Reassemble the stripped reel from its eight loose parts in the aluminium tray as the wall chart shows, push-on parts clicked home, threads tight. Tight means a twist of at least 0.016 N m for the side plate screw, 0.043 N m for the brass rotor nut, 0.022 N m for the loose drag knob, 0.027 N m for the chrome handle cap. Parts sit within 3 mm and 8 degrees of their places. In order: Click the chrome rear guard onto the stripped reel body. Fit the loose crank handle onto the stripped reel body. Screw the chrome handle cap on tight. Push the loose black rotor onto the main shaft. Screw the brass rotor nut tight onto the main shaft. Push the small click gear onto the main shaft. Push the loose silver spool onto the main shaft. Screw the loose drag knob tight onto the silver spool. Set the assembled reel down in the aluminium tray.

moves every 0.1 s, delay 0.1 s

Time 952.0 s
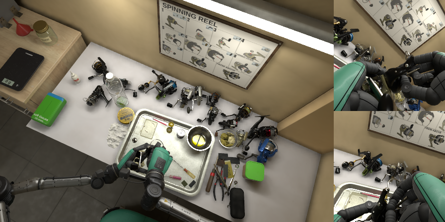C569 R492706288474590536553483583000t516539605i520550605m506545563r490542556l478541551e563674205 L490714279599505485485499401075t516497625i522404625m505411625r490457555l478458551e360691249

Ri501495497
Rt503509496
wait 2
R502501501t502508497i500497498m500500501r500500501
R502500499t502503499i500503500m500499504r500500503l500499501 Lt500464496
R502500497501501499500t501496501i499509502m500497506r500497505l501498505
R502500497t501494502i498511503m500499505r500499505l501498508 Li500531500m500510500
R502500497502499499500t501493502i498510503m500500505r500499503 Li500533499
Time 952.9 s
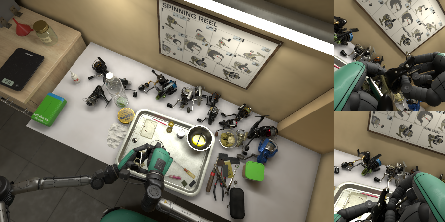C569 R492706287475590537554481582000t517537605i519556606m507542568r490540561l479539556e563674204 L490713279599505484484499401075t514498625i523405625m505411625r490457555l478458551e360691249

R502500498502497499500i498508503m500500505r500500502
R503500498502494497500t500496502i500501500m500500505r500500502e506496493
R503499498502493496500i500499500m499501506 Lt504462497i498530500
R503497498502492495500i500498499r500500502
R503495499502492495500t499498502m500501501r500500502 Lt506461497i498529499
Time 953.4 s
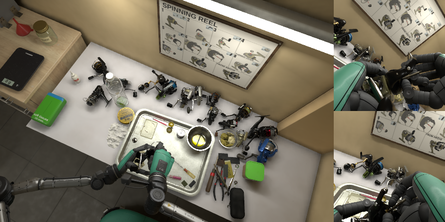C569 R494705286476590537545476586005t518533606i518561608m506543576r490541564l479539559e566673201 L490713278599505484484500401075t511499624i524406625m506411625r490457555l478458551e360691249

R502495499i500499500m500500498
Rt499501500r500500501
Rt500502499m500500499 Lt506461497i498527500m498509500
hold
R500499500
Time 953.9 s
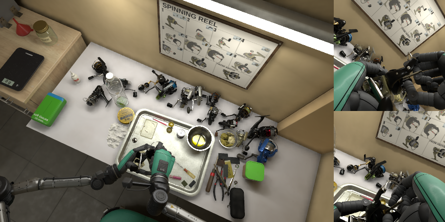C569 R494704286477590537540474588004t517533607i518561608m506543574r490541565l479539559e567672200 L490713278599505484484500401075t513499624i523406625m505412625r490457555l478458551e360691249

R501497500500498499500 Lt506461497i498530499
R503492500501496499500
R505488499502495499500 Li498529499
R505487498502495499500 Li499527500
R505486498501494499500
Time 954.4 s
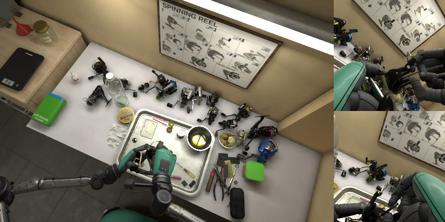C569 R496700286476590538535472589003t517533607i518561608m506543574r490541566l479539559e569671197 L490713278599505484484500401075t514499625i523406625m505412625r490457554l478458550e360691249

R506484499500493499500
R508483500500492500500 Li498529499
R508485500499492500500
R507489500498491498500t500496500i500504500
R506492501496488494500e503488495 Lt505461497i498527500
